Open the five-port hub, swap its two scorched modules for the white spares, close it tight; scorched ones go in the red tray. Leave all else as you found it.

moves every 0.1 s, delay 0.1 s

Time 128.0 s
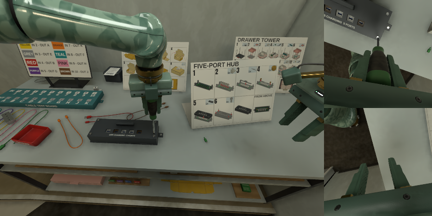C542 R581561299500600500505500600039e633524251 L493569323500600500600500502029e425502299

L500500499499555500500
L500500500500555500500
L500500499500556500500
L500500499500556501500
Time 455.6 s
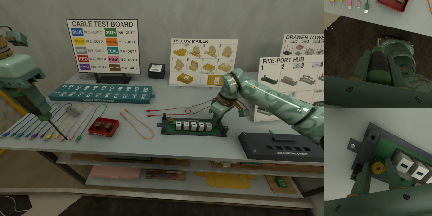C542 R562607345499600500419499441027e605557286 L423550306500600500600500494029e371514259

R500491499
R500485499500496500504
R500489499500475500500
R500495500500454500500
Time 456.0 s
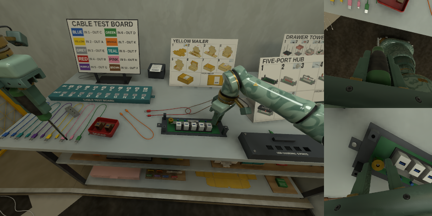C542 R562603345499600500421499439029e605555287 L423550306500600500600500494029e371514259

R500498500500445500500
R500499500501444500500
R500499499501444500500
R501499499500443500500
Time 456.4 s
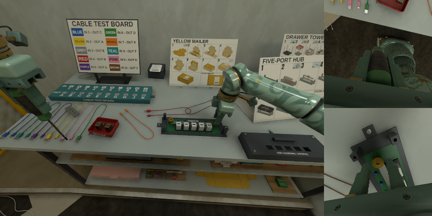C542 R562602345499600500487500401031e606550287 L423550306500600500600500494029e371514259

R501499500500443500500
R500499500501444501500
R500499499501444501500
R500500499500443500500
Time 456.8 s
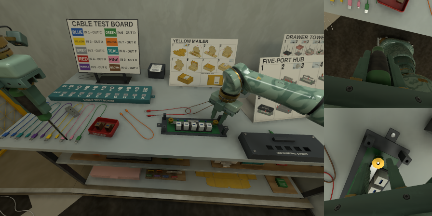C542 R562602345498600500567501426031e607545287 L423550306500600500600500494029e371514259

R500500500500443500500
R499499500501444500500
R500499499501443500500
R500499499501443500500
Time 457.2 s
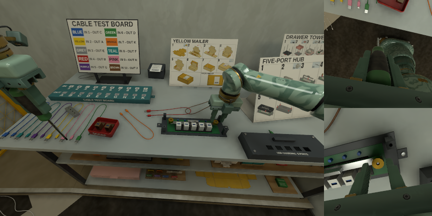C542 R561602345498600500600502504031e607541288 L423550306500600500600500494029e371514259

R500499500501443500500
R500499500500444500500
R500499499500444500500
R500501499501448500500
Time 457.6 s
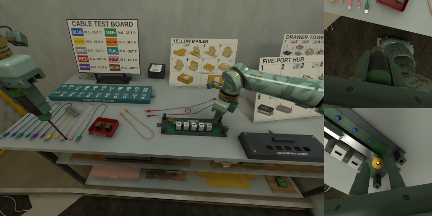C542 R561602345499600500561501580031e606537288 L423550306500600500600500494029e371514259

R500506499500467500500
R501512500
R500511500500499501500
R500506500500500501469
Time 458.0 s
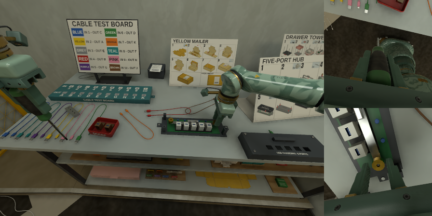C542 R562605345499600500515501599031e606537289 L423550306500600500600500494029e371514259

R500501499500500500500
hold
hold
R500500499500504500500
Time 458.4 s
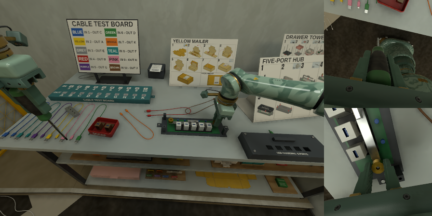C542 R561607345498600500514501599021e606538289 L423550306500600500600500494029e371514259

R500500499500522500500
R500500499500540500500
R500500499500548500500
R500500499499550500500
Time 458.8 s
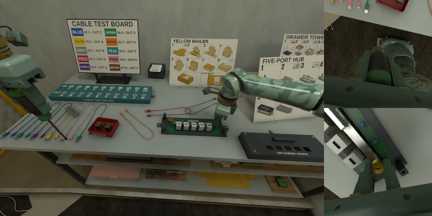C542 R561607345498600500553501585021e606539288 L423550306500600500600500494029e371514259

R500500499499550500500e500511500
R500500499499550500500
R500500499499550500500
R500500499499549500500
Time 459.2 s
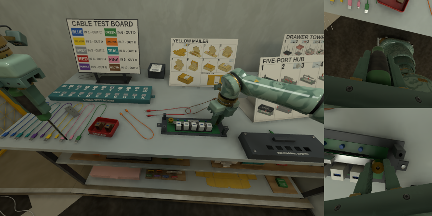C542 R562606345498600501597501524021e607543288 L423550306500600500600500494029e371514259

R500500499499550500500
R500500499499547500500
R500500499499528501500
hold
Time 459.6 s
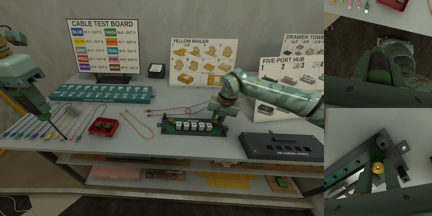C542 R562606345499600501589501455021e607546288 L423550306500600500600500494029e371514259

R500500499500501500500
hold
hold
R500500499500524500500
R500500499499549500500
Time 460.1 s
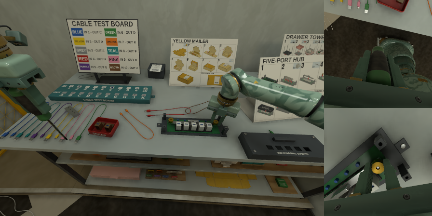C542 R562606345498600500588502453021e607547287 L423550306500600500600500494029e371514259

R500500499499556500500
R500500499499556500500
R500500499499557500500
R500500499499553500500
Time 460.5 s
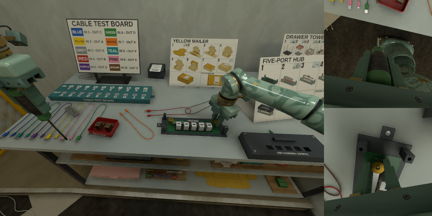C542 R562606345498600500527501404021e606550287 L423550306500600500600500494029e371514259

R500500499500533500500
R500500499500513500500
hold
hold
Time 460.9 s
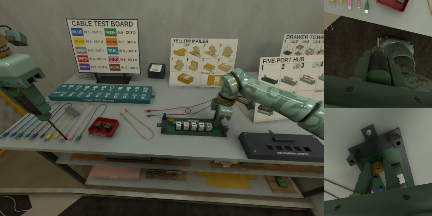C542 R562606345499600500478500402022e606553287 L423550306500600500600500494029e371514259

R500500499499523501500
R500500499499544501500
R500500499499551500500
R499500499500548500500
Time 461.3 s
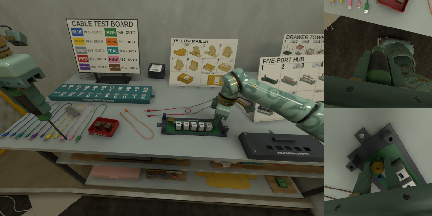C542 R562607345498600500447499415024e606555286 L423550306500600500600500494029e371514259

R499500499500530500500
R500500499499510500500
R500500499
R500500499500501500500
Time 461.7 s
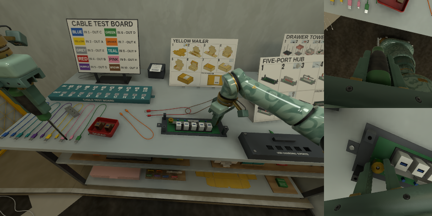C542 R562607345498600500415499447022e605557286 L423550306500600500600500494029e371514259

hold
hold
R500500499500500500510
R500500499500500500506
hold
